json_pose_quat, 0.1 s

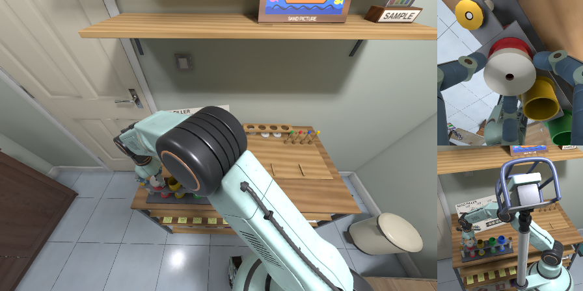R 349 487 175, -1 2 -100, 38 -92 -2, 58, tips 0 -37 146, 32 18 146, -32 19 147. Base. Head 0 50. Camera 45 210 768, 64 0 -76, 0 -100 0
{"arm": {"position": [0.349, 0.487, 0.175], "rotation": [0.012, -0.981, -0.194, 0.000], "gripper": 0.058, "thumb": [0.000, -0.037, 0.146], "index": [0.032, 0.018, 0.146], "middle": [-0.032, 0.019, 0.147]}, "base": [0.000, 0.000, 0.000], "head": [0.000, 0.871]}

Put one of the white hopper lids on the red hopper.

{"arm": {"position": [0.349, 0.487, 0.176], "gripper": 0.061, "thumb": [0.000, -0.038, 0.146], "index": [0.034, 0.018, 0.146], "middle": [-0.034, 0.019, 0.147]}, "head": [-0.003, 0.870]}
